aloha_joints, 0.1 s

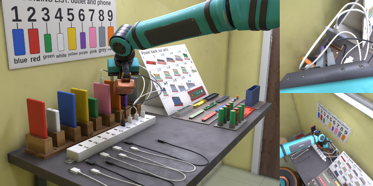R joints -9 6 97 -33 52 -122, 818 24 148, 51 -35 -78, -56 -83 0, 8. Base. Camera -55 753 384, 71 -67 -23, -69 -73 -1
[-0.157, 0.101, 1.700, -0.572, 0.900, -2.128, 0.07, 0.000, 0.000, 0.000]

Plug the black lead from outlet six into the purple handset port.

[-0.156, 0.109, 1.709, -0.567, 0.894, -2.127, 0.00, 0.000, 0.000, 0.000]
